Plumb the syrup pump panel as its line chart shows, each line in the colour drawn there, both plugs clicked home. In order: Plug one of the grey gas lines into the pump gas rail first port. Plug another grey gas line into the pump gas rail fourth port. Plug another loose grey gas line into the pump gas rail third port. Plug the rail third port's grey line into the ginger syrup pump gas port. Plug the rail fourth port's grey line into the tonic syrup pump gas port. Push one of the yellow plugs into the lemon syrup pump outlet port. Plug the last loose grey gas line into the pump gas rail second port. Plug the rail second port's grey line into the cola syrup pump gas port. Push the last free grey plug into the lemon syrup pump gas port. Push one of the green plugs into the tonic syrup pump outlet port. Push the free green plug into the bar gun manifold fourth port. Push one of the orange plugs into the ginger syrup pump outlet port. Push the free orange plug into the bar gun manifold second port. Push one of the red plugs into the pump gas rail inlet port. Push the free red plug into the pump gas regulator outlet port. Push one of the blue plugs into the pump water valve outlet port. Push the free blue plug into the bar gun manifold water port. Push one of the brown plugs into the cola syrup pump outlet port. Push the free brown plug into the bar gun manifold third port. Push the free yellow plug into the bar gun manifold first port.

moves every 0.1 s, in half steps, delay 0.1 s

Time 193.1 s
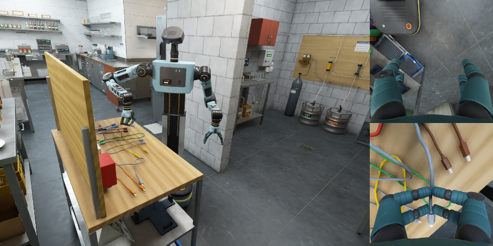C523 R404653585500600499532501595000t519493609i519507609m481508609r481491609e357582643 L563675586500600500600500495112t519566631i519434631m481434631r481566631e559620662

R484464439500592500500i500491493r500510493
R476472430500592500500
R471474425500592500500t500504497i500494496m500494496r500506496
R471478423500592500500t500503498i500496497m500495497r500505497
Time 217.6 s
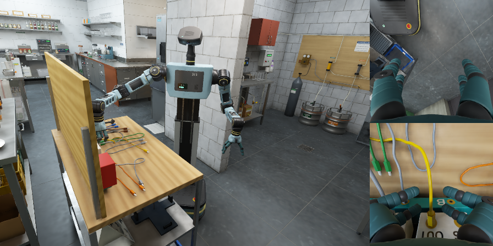C523 R383646513499600499562500422037t519473611i519526611m481526611r481473611e395590589 L592675552500600500600500494112t519566631i519434631m481434631r481566631e589619629

Rt500501500
R501496502
R501496502
R501494502t500499500
R505488505
R510472509
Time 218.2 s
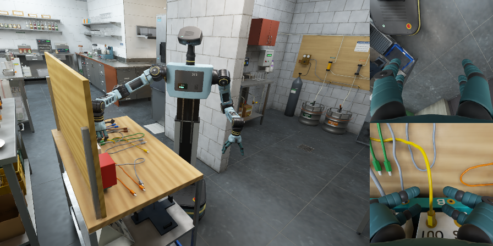C523 R383646513499600499562500422036t519474611i519526611m481526611r481473611e395590589 L592675552500600500600500494112t519566631i519434631m481434631r481566631e589619629

R526460521
R559454545500504498500
R586458568502514499500
R597472577502538499500
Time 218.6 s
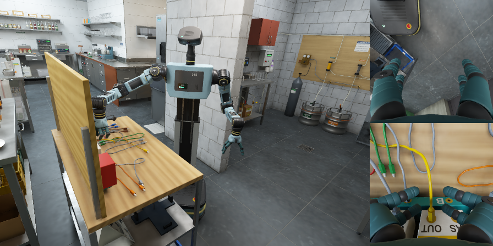C523 R386641515499600499562500421037t519473611i519526611m481526611r481473611e393588593 L592675552500600500600500494112t519566631i519434631m481434631r481566631e589619629

R586488570502562499500
R567500555501582496500
R550508541501590496500
R540512532501592496500
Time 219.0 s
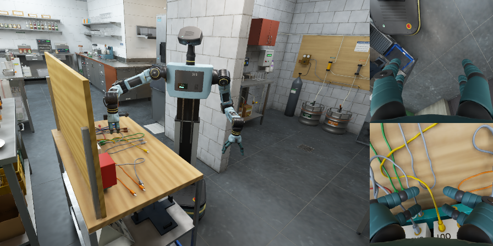C523 R400637527499600499537500407037t519473611i519526611m481526611r481473611e389585602 L593675552500600500600500494112t519566631i519434631m481434631r481566631e589619629

R534512529500594498500
R534512529500594498500
R534512529500592500500
R534512529500592498500
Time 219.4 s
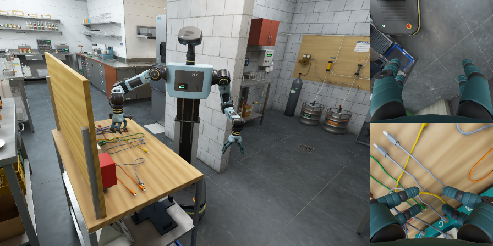C523 R406640531500600500484499401037t519473611i519526611m481526611r481473611e390588606 L592675552500600500600500494112t519566631i519434631m481434631r481566631e589619629

R532512528500592500500
R533512526500594500500
R533512526500594500500
R535512527500592500500
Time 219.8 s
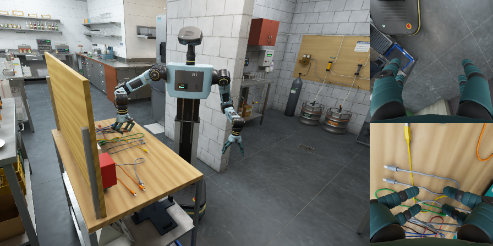C523 R411641535500600499441499419037t519473611i519526611m481526611r481473611e392592610 L592675552500600500600500494112t519566631i519434631m481434631r481566631e589619629

R534512529500592498500
R534512529500592500500e518526519
R532512528500594500500e514518518
R534512529502592500500e516520518
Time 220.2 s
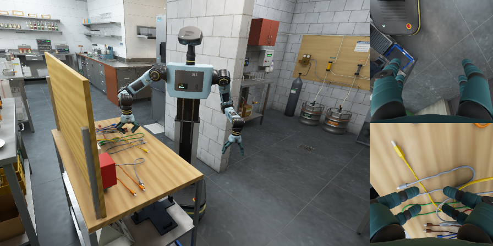C523 R417644540500600500408500460037t519473611i519526611m481526611r481473611e396598613 L593675552500600500600500494112t519566631i519434631m481434631r481566631e589619629

R533512526500594500500e512514517
R535512527500592500500e514516518
R535512527500592500500e520522519
R534514529500592498500
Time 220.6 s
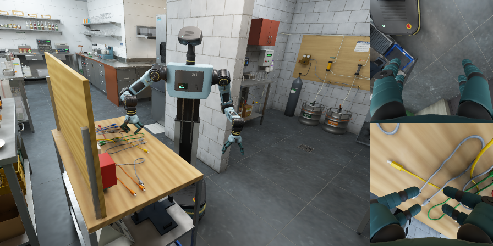C523 R422646544500600500401500513037t519473611i519526611m481526611r481473611e398601616 L593675552500600500600500494112t519566631i519434631m481434631r481566631e589619629

R534514529500590500500
R532520528500578500500
R533524526500562500500e547540526
R529532524500538500500e539530524
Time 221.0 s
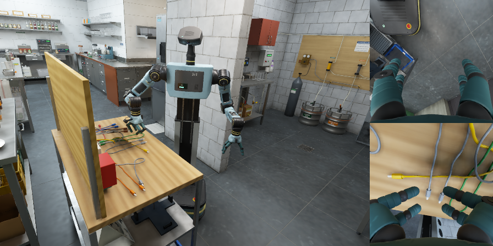C523 R428649549500600500424500565037t519473611i519526611m481526611r481473611e404607620 L593675552500600500600500494112t519566631i519434631m481434631r481566631e589619629

R524532520
hold
hold
R503502503
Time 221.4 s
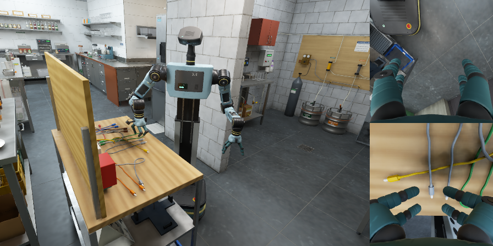C523 R432654552500600500436500577037t519473611i519526611m481526611r481473611e409610624 L593675552500600500600500494112t519566631i519434631m481434631r481566631e589619629

hold
hold
R497516497497498503500t500501499i500499499m500499499r500501499
R490532491494498509500t500508498i500497498m500497498r500503498
R485554486488496514500t500503498
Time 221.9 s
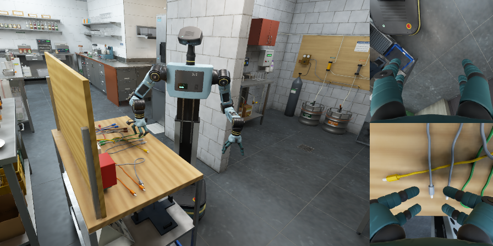C523 R432654552499600499436500577037t519474611i519526611m481526611r481474611e409610624 L593675552500600500600500494112t519566631i519434631m481434631r481566631e589619629

R483564484486494515500t500502499i500496499m500496499r500504499e513506513
R487566487487494513500t500503500i500495500m500495500r500505500e528516519
R492558492t500504500i500495500m500495500r500505500e540524520
R497548497495498505500t500504498i500494497m500494497r500506497e541524516
